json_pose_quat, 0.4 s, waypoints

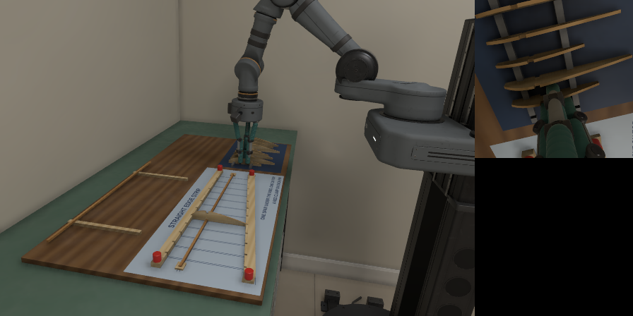R 509 -125 833, 0 0 -100, -87 -50 0, 12. Base. Camera 331 941 1224, 18 -92 -34, -98 -20 4
{"arm": {"position": [0.509, -0.125, 0.833], "rotation": [0.000, -0.866, 0.500, -0.001], "gripper": 0.012}, "base": [0.000, 0.000, 0.000]}

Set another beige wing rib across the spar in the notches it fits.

{"arm": {"position": [0.509, -0.125, 0.834], "rotation": [0.001, -0.866, 0.500, -0.001], "gripper": 0.007}}
